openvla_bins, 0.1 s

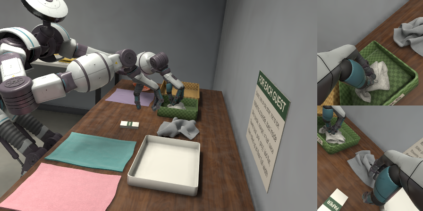R -56 3 1398, -9 94 33, 98 3 20, 49, tips 21 23 153, 30 93 154, 6 93 154. L 85 -19 1712, -9 94 33, -95 -19 26, 0, tips 18 -51 153, 32 -61 154, 5 -63 155. Base. Camera 1402, 9 -94 -33

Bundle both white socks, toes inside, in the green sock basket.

128 128 128 128 128 128 106 128 128 128 128 128 128 128 128 128 128 129 129 128 128 128 0 128 128 128 128 128 128 128 128 128 128 128 128
